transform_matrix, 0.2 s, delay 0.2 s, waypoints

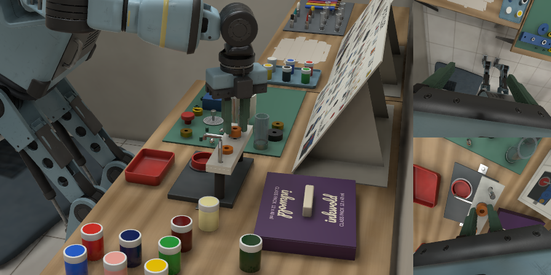R 581 -441 111, 0 -1 -100, 82 57 0, 23. L 353 238 356, 0 0 -100, 0 -100 0, 110. Camera 849 -1649 703, -23 86 -45, 96 26 1
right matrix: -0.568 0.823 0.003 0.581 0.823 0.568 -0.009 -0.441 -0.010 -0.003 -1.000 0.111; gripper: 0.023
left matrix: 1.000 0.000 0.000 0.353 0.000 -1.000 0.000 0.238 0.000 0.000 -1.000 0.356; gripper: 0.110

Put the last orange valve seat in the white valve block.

right matrix: -0.568 0.823 0.004 0.581 0.823 0.568 -0.010 -0.441 -0.010 -0.002 -1.000 0.103; gripper: 0.013
